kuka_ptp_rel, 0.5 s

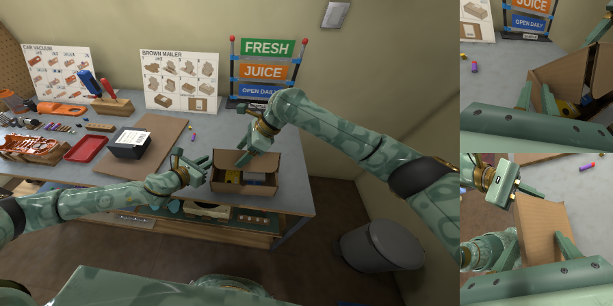R joints 76 20 -71 89 114 -91 -2, 486 24 933, -10 49 -86, 99 5 -9, 73. L joints 40 53 -72 120 -9 -43 88, 496 138 868, 82 -45 -37, -48 -88 0, 20. Torso joints 305. Base. Head 8 50. Camera 154 11 1336, 64 9 -77, 14 -99 0

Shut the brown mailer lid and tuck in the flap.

R: PTP_REL {A1 -5.53, A2 3.14, A3 -0.89, A4 10.16, A5 -18.04, A6 7.45, A7 0.22}
R: GRIP(69.0)
L: PTP_REL {A1 0.02, A2 0.01, A3 0.01, A4 -0.09, A5 -0.01, A6 0.12, A7 0.01}
L: GRIP(20.1)
